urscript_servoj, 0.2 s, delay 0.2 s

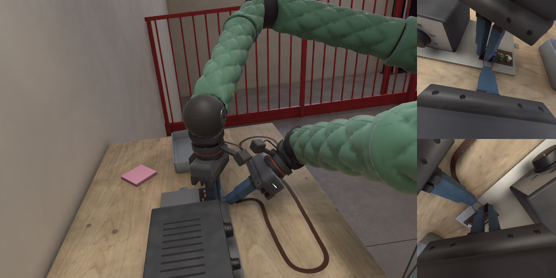R joints -66 145 58 102 -74 70 -87, 789 -150 32, 0 0 -100, 57 82 0, 9. L joints 105 11 -116 114 -143 76 113, 746 -156 17, 82 -10 -57, -12 -99 0, 0. Torso joints 539. Camera 874 383 456, -14 -88 -44, -97 21 -11
servoj([-1.1496, 2.5225, 1.0171, 1.7766, -1.2856, 1.2174, -1.5166]) # right
rq_move(234) # right
servoj([1.8368, 0.1942, -2.0265, 1.9885, -2.4985, 1.3299, 1.9737]) # left
rq_move(255) # left
set_torso([0.539])

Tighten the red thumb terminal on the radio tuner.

servoj([-1.1463, 2.5272, 1.0104, 1.7748, -1.2812, 1.2099, -1.4644]) # right
rq_move(241) # right
